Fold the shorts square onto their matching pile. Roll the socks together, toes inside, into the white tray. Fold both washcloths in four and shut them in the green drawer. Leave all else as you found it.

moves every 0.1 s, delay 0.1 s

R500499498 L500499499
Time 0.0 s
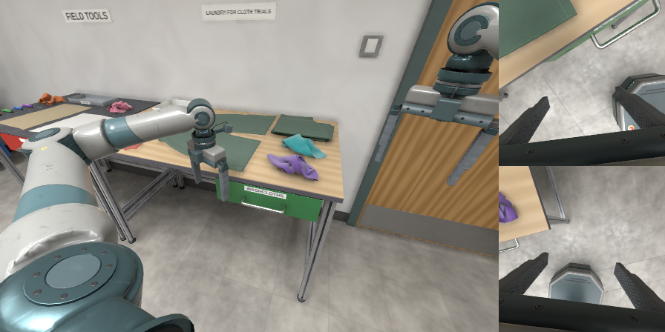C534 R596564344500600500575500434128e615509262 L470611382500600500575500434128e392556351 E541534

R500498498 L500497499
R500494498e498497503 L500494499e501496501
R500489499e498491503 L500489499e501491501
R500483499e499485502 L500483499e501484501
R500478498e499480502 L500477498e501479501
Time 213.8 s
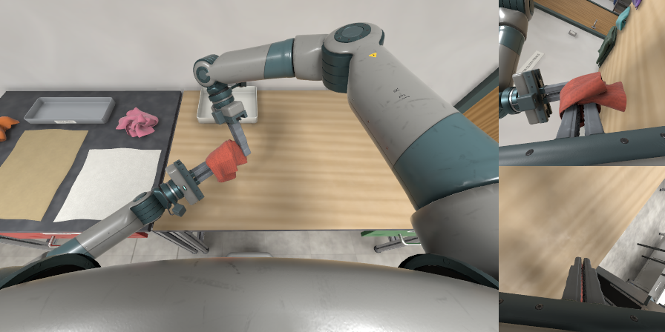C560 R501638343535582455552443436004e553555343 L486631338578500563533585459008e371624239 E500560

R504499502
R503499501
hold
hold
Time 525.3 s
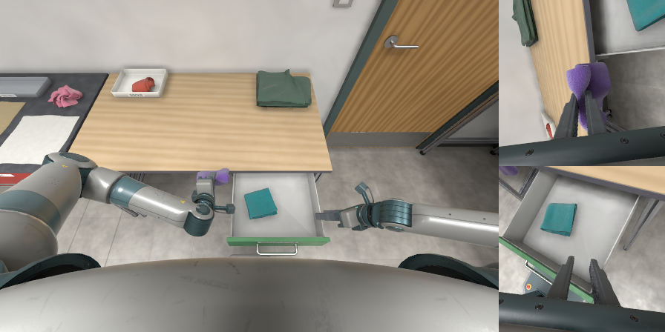C560 R570686306459587526589532533031e661581255 L467676342500560580500580440013e390607308 E500560

hold
L499499498
hold
hold
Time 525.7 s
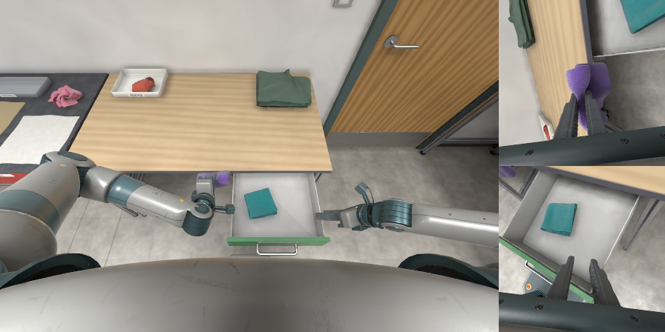C560 R570686306459587526589532533031e661581255 L468676341500561579500579439013e390607308 E500560

hold
hold
hold
hold
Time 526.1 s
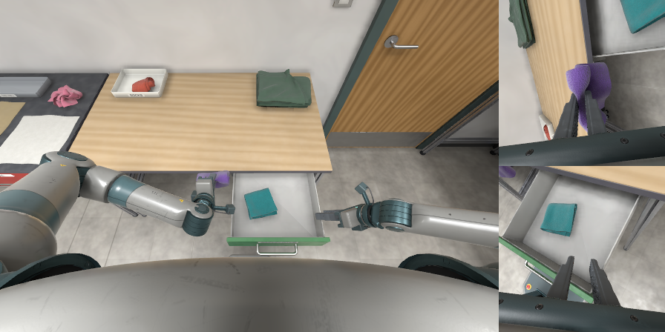C560 R570686306459587526589532533031e661581255 L468676341500561579500579439013e390607308 E500560

B500494500
B500483500
L501499499499500500500 B500470500
B500458500
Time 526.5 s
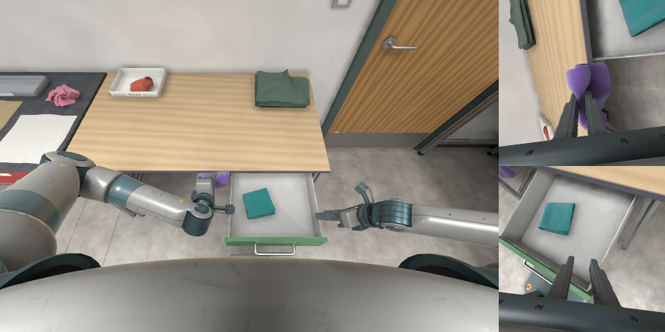C560 R571686306459588526589531533031e661581255 L469676341501561579500579439013e390607308 E500560

B500449500
B500443500
B500441500
B500444500
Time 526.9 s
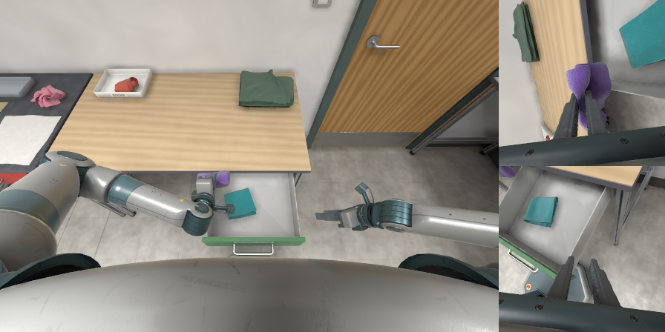C560 R570686306459587526589532533031e661581255 L467676341500561579500579439013e389607308 E500560

B500450500
B500459500
B500470500
B500483499
